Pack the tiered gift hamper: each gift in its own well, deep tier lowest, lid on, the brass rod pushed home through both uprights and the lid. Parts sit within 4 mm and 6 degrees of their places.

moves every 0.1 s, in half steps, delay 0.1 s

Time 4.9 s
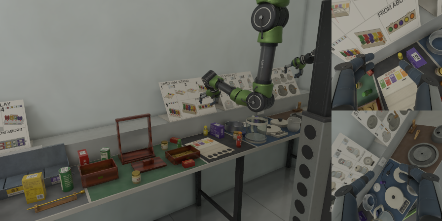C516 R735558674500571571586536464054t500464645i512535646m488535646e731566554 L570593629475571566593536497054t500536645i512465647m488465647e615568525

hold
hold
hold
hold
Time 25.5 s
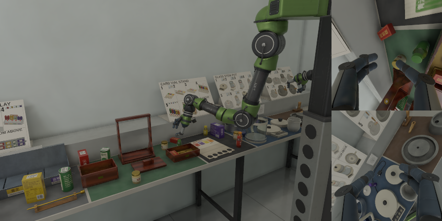C516 R736585673501571571586535463054t500464645i512535646m488535646e731594554 L512633606456577546504553415040t500529645i512472647m488471647e599592539

L506524567449572504500
L505528563446570499500
L503534557442568494500
L502538548440564491500
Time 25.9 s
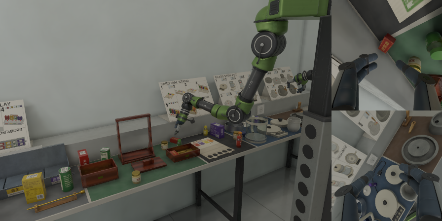C516 R736585673501571571586535463054t500464645i512535646m488535646e731594554 L513637616472589537468527409040t500529645i512472647m488471647e592587550

L501538536442556487500
L500534524448544485500
L499524513461530486500
L501512504477518492500
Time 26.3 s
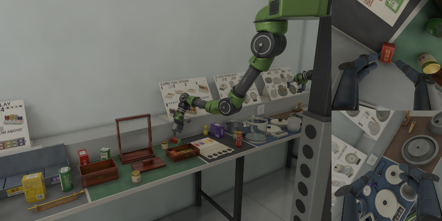C516 R736585673501571571586535463054t500464645i512535646m488535646e731594554 L513644622487598514443504418040t500529645i512472647m488471647e584579563

hold
hold
hold
hold
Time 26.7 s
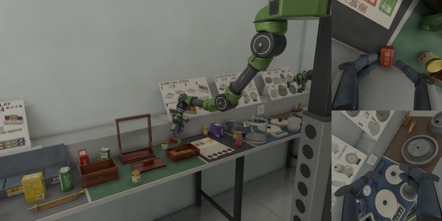C516 R736585673501571571586535463054t500464645i512535646m488535646e731594554 L513645622491599508439500421040t500529645i512472647m488471647e583577565

hold
L502514499t500504500i500497500m500497500
L502530499500498500500
L502542499i500497500
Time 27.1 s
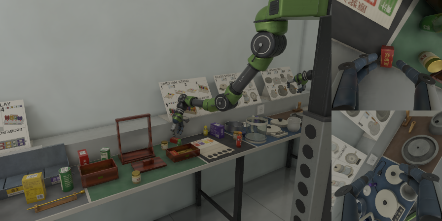C516 R736585673501571571586535463054t500464645i512535646m488535646e731594554 L513647622491599508439500421044t500531645i512470647m488470647e583577565

L500548500
L500544500
L500534500
L502522499
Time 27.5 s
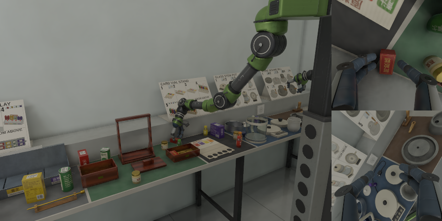C516 R736585673501571571586535463054t500464645i512535646m488535646e731594554 L513654622491599507439500420047t500533645i512469647m488469647e581575567

hold
hold
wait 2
Lt500496500i500504500m500505500
Lt500495500i500505500m500506500
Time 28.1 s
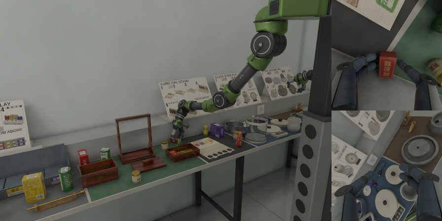C516 R736585673501571571586535463054t500464645i512535646m488535646e731594554 L513656622491599507439500420047t500533645i512469647m488469647e581575568

Li500505500
Lt500495500i500505500m500506500
Lt500495500i500505500m500506500
Li500505500m500506500
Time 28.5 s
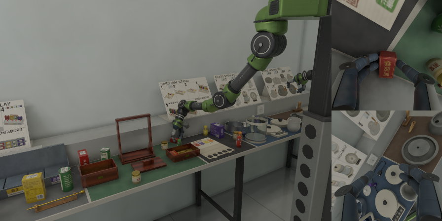C516 R736585673501571571586535463054t500464645i512535646m488535646e731594554 L513656622491599507439500420035t500527645i512475647m488475647e581575568

Lt500501500i500501500m500501499
Lt500494498i500504499m500506498
Lt500487496i500508498m500510497
Lt500482494i500512496m500513496
L500494497t500484495m500513496
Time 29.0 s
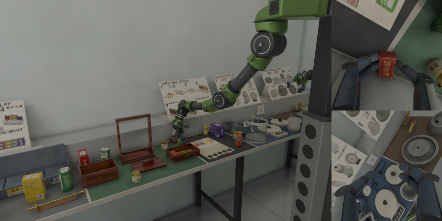C516 R736585673501571571586535463054t500464645i512535646m488535646e731594554 L513656622491599507439500420031t500525645i512477647m488477647e581575568

L500480497i500513496m500514496
L502462496502502499500i500512496
L506440484504508495500
L510424466507514490500
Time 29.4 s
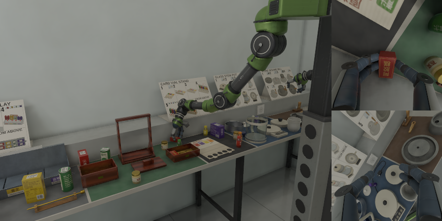C516 R736585673501571571586535463054t500464645i512535646m488535646e731594554 L513651622491599508438501421031t500525645i512477646m488477647e582577565

L521416439511520488500
L529416413513524484500
L537426393515526482500
L540436384515528480500
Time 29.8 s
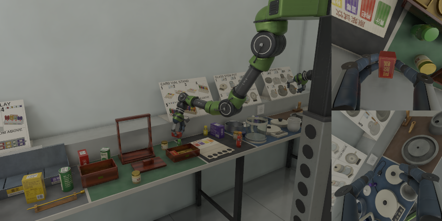C516 R736585673501571571586535463054t500464645i512535646m488535646e731594554 L517639611500599515430511429031t500525645i512477646m488477647e588585552

L543450377515528480500
L545462373515528480500
L545478370513528481500
L544492371513528481500
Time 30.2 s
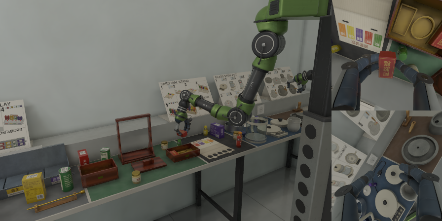C516 R736585673501571571586535463054t500464645i512535646m488535646e731594554 L524632592514596523422525442030t500525645i512477646m488477647e597592538

L541512381515526482500
L535528397513524484500
L524540427511520488500
L517544454507516490500
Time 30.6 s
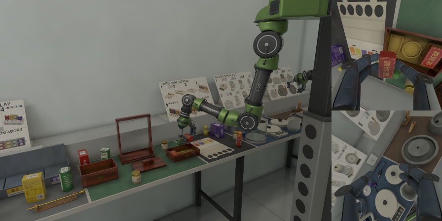C516 R736585673501571571586536463054t500464645i512535646m488535646e731594554 L531636576525593527418536455030t500525645i512477646m488477647e605594528

L508534477
L504520488
hold
hold
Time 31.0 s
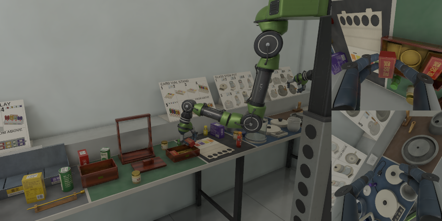C516 R736585673501571571586535463054t500464645i512535646m488535646e731594554 L532640573529592527417539459030t500525645i512477646m488477647e607595527

hold
hold
L500516497510500503500
L501532494516502506500
L503546493520502508500
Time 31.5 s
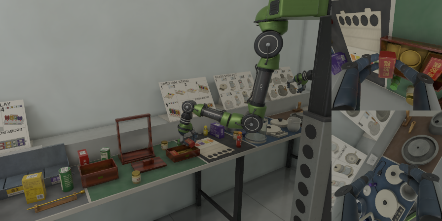C516 R736585673501571571586535463054t500464645i512535646m488535646e731594554 L532642573528591530417539461030t500525645i512477646m488477647e608595526

L503548493519502509500
L503542493515502507500
L501532494
L504520495502500503500
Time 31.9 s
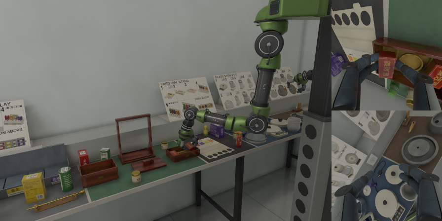C516 R736585673501571571586535463054t500464645i512535646m488535646e731594554 L532649572525589538415539465030t500525645i512477646m488477647e612595524

L504514495498500504500
L505510497491498504500
L504510502484498502500
L502508506480500499500
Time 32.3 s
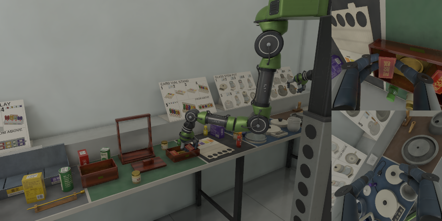C516 R736585673501571571586535463054t500464645i512535646m488535646e731594554 L532651572524591534414536463030t500525645i512477646m488477647e613595524

L500508507478500501500
hold
hold
hold
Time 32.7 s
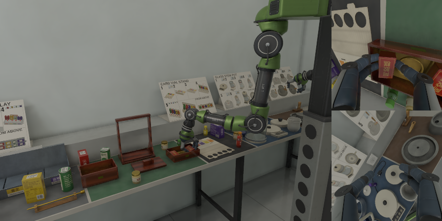C516 R736585673501571571586535463054t500464645i512535646m488535646e731594554 L532652573524594526415533460030t500525645i512477646m488477647e611595525

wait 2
Lt500489497i500509498m500511497
Lt500496499i500503499m500504499
Lt500501500i500499500m500499500
Lt500502500i500498500m500498500
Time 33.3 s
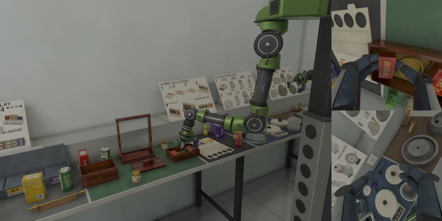C516 R736585673501571571586535463054t500464645i512535646m488535646e731594554 L532652573524594526415533460032t500526645i512477646m488477647e610595525

Lt500502500i500497500m500497500
Li500497500
Lt500501500
Lt500499500i500497501
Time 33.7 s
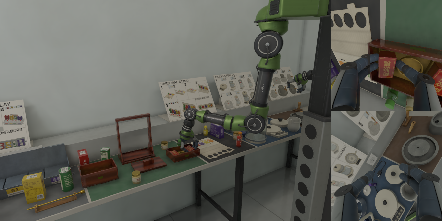C516 R736585673501571571586535463054t500464645i512535646m488535646e731594554 L532652573524594526415533460036t500528645i512475646m488474647e610595525

L502498499t500499500i500497501
L502488499i500496501
L502474499
L502460499
L500450497m500499500
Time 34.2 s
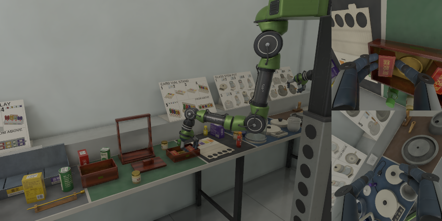C516 R736585673501571571586535463054t500464645i512535646m488535646e731594554 L532650573524594526414533460037t500527645i512472646m488474647e611595525

L499460498t500501500i500501500m500498500
Lt500502500i500501500
L499490498499500498500m500499500
hold
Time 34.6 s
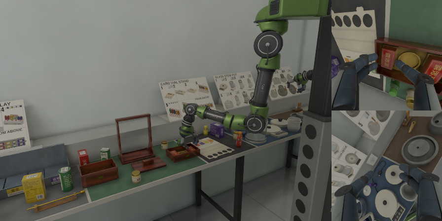C516 R736585673501571571586535463054t500464645i512535646m488535646e731594554 L532645573524594526414533460039t500528645i512472646m488472647e610595525

Li500499500
L502498499
L502496499t500505500i500495500m500496500
L504482499503496500500t500509500i500491500m500491500
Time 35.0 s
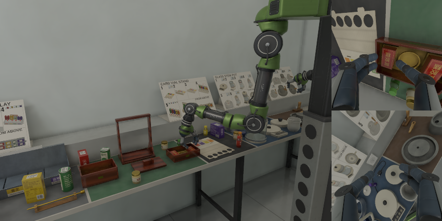C516 R736585673501571571586535463054t500464645i512535646m488535646e731594554 L532645573524594525415533460041t500530645i512471646m488471647e610595526

L507464503507490500500
L511446529517476500500
L514434558528464498500
L519430592538450495500
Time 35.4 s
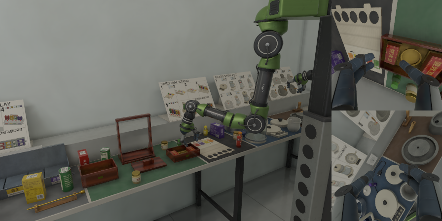C516 R736585673501571571586535463054t500464645i512535646m488535646e731594554 L533638577521592534419536454057t500537645i512464646m488464647e611595525

L521432613545442490500
L523436626547436487500
L525438629549432483500
L527440628548430478500
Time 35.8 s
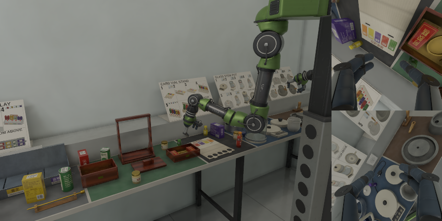C516 R736585673501571571586535463054t500464645i512535646m488535646e731594554 L536627596509579560439552440057t500538645i512463646m488463647e611595526

L529444624548428474500
L531448617545426470500
L533452609543426467500
L537458601540426462500
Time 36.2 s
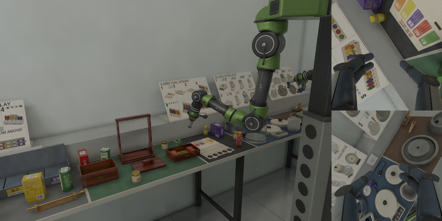C516 R736585673501571571586535463054t500464645i512535646m488535646e731594554 L539619616491562578472574438057t500538645i512463646m488463647e611595528

L540466592537426459500
L543474582534426454500
L547482574530426452500
L555490564526426450500
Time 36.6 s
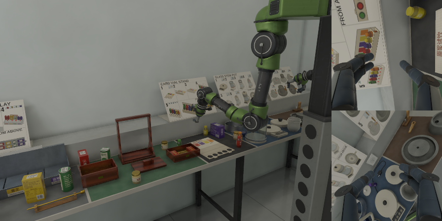C516 R736585673501571571586535463054t500464645i512535646m488535646e731594554 L545614631471551581514586451057t500538645i512463646m488463647e611595530

L561498555520426449500
L568506548516428447500
L575512540512428445500
L584522532508430443500
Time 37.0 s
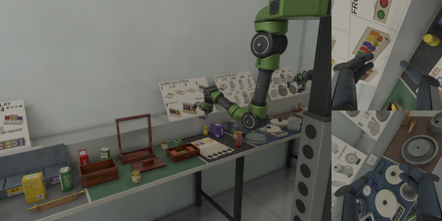C516 R736585673501571571586535463054t500464645i512535646m488535646e731594554 L554614640454553571553581474057t500538645i512463646m488463647e612595532

L593530525505430441500
L602536516499430440500
L611540512496430439500
L621544505491432438500
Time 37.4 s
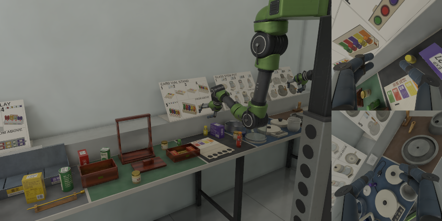C516 R736585673501571571586535463054t500464645i512535646m488535646e731594554 L569620643449567553580560502057t500538645i512463646m488463647e613594535

L629546499486434439500
L636546495482436439500
L640546490478440442500
L643544487478442445500
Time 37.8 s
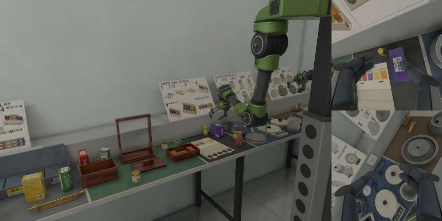C516 R737585673501571571586535463054t500464645i512535646m488535646e731594554 L590628643459586530590533529057t500538645i512463646m488463647e614594539

L643542485475444447500
L644542482473446448500
L642540483470450450500
L637542486469454453500
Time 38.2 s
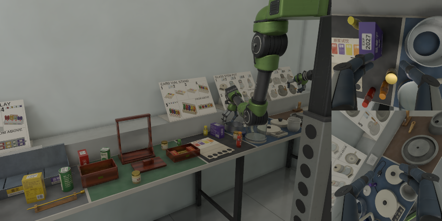C516 R737585673501571571586535463054t500464645i512535646m488535646e731594554 L613635641479597508584514552057t500538645i512463646m488463647e616593542

L629546492470458458500
L602550499476466466500
L572548508483476475500
L539536507490486485500
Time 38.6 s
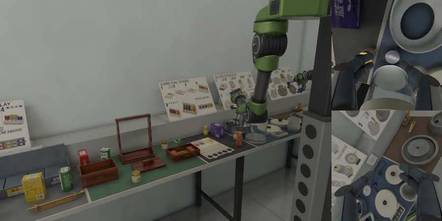C516 R737585673501571571586535463054t500464645i512535646m488535646e731594554 L631643641499600492574506567057t500538645i512463646m488463647e618592547

L518518505
hold
hold
hold
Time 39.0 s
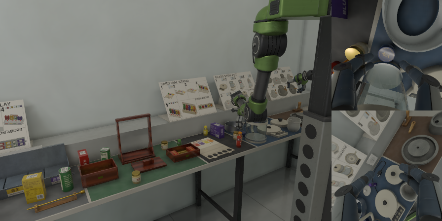C516 R737585673501571571586536463054t500464645i512535646m488535646e731594554 L634645642502599490572505569057t500538645i512463646m488463647e618591549

L499500498
L499502498
L499514498
L498528497
L498542497
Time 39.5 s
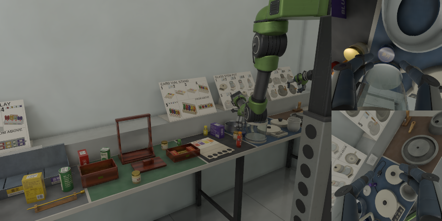C516 R737585673501571571586536463054t500464645i512535646m488535646e731594554 L634647642502599490572505569057t500538645i512463646m488463647e618591549

L497550495
L498546497
L499538496
hold
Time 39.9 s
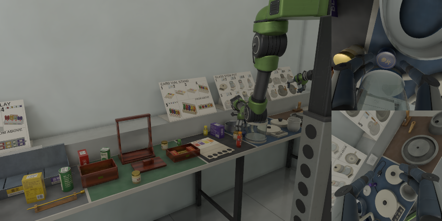C516 R737585673501571571586536463054t500464645i512535646m488535646e731594554 L634654642502599490572505569057t500538645i512463646m488463647e618591549

L500512497
hold
hold
L499498498
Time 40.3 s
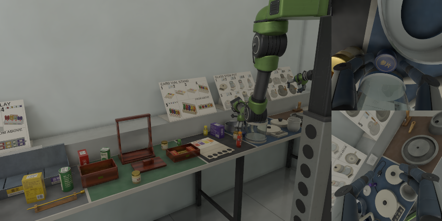C516 R737585673501571571586536463054t500464645i512535646m488535646e731594554 L634656642502599490572505569057t500538645i512463646m488463647e618591549

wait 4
L499498498
hold
hold
Lt500495500i500505500m500505500
hold
Li500505500m500505500
Lt500496500i500505500m500505500
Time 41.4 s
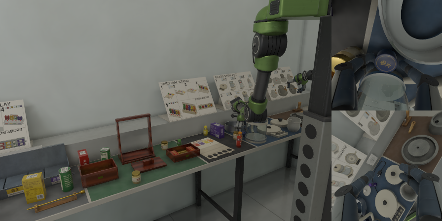C516 R737585673501571571586536463054t500464645i512535646m488535646e731594554 L633656642502599490572505569050t500534645i512467646m488467647e618591549

Lt500496500i500505500m500505500
Lt500496500i500505500m500505500
Lt500499500i500501500m500501500
Lt500494499i500505499m500505499
Lt500487497i500509498m500510497
Lt500483496i500513497m500513497
L499490498
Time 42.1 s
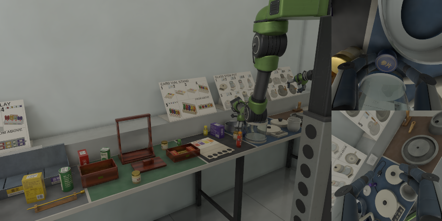C516 R737585673501571571586536463054t500464645i512535646m488535646e731594554 L634656642502599490572505569042t500530645i512471647m488471647e618591549

L499472498t500484496i500513497m500514497
L499450498
L499430498
L499416498
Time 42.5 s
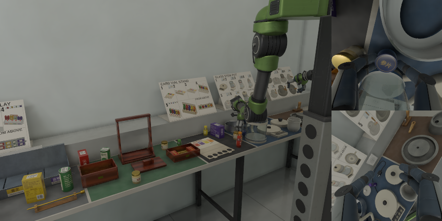C516 R737585673501571571586536463054t500464645i512535646m488535646e731594554 L633651642502599490572505569041t500530645i512471647m488471647e618592548

L499408498
L499404498
L499404498
L499404498
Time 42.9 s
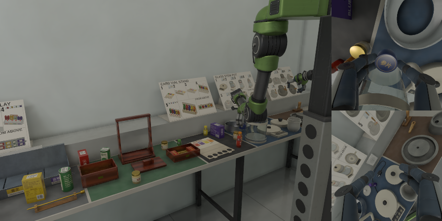C516 R737585673501571571586536463054t500464645i512535646m488535646e731594554 L633637642502600491572505569041t500530645i512471647m488471647e618591549

L499404498
L498404497
L498406497
L488410489
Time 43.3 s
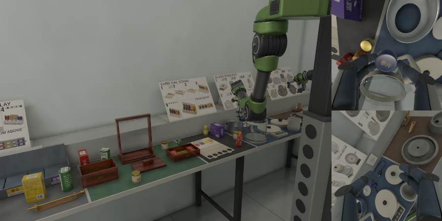C516 R737585673501571571586536463054t500464645i512535646m488535646e731594554 L633622642502600491572505569041t500530645i512471647m488471647e618590552

L468418479
L439430462
L410446446
L387464433
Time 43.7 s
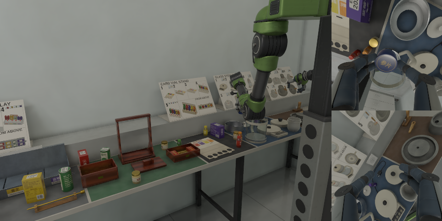C516 R737585673501571571586536463054t500464645i512535646m488535646e731594554 L628610638502600491572505569041t500530645i512471647m488471647e616590552

L375478427498496501500
L369492421498492501500
L369500421498486501500
L367508420498480501500
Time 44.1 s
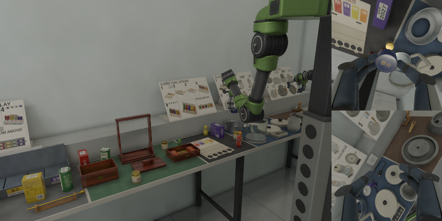C516 R736585673501571571586536463054t500464645i512535646m488535646e731594554 L609607627503600491570505571041t500530645i512471647m488471647e612592545

L369512421500478500500
L369516421498478501500
L370520420498476501500
L370524420498476501500
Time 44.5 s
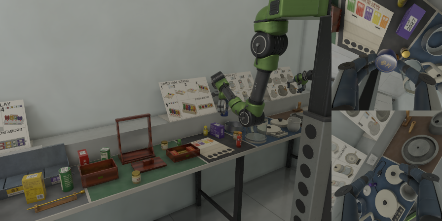C516 R737585673501571571586536463054t500464645i512535646m488535646e731594554 L588608614504600491562504579041t500530645i512471647m488471647e609594537

L370528420500476503500
L370530423500478503500
L370534423500478503500
L371536422498476501500
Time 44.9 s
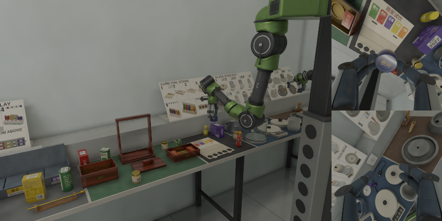C516 R736585673501571571586536463054t500464645i512535646m488535646e731594554 L568613602505600491551505586041t500530645i512471647m488471647e607594533

L371540422498476501500
L373544423500476500500
L374548425501476502500
L376552426500478503500
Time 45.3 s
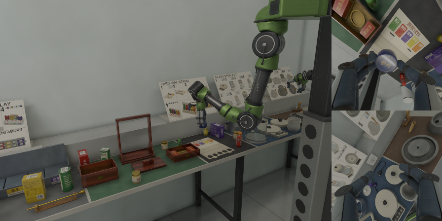C516 R736585673501571571586536463054t500464645i512535646m488535646e731594554 L549619590507599492540505592041t500530645i512471647m488471647e603594531

L378558427500478503500
L382568429498478501500
L389578434498476501500
L406580444500478503500
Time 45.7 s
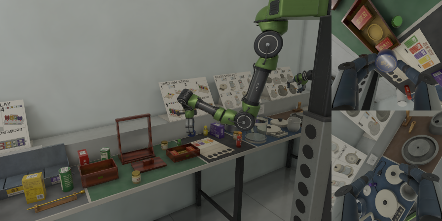C516 R736585673501571571586536463054t500464645i512535646m488535646e731594554 L530629578508599493528505596041t500530645i512471647m488471647e596593531

L434578458500482503500
L460562474500488503500
L481538487
hold
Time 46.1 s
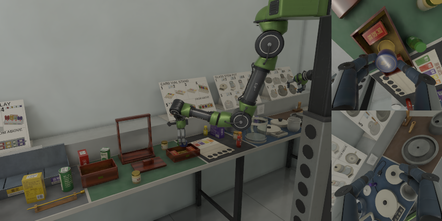C516 R736585673501571571586535463054t500464645i512535646m488535646e731594554 L520640572508599493519505598041t500530645i512471647m488471647e593592530

hold
hold
hold
hold
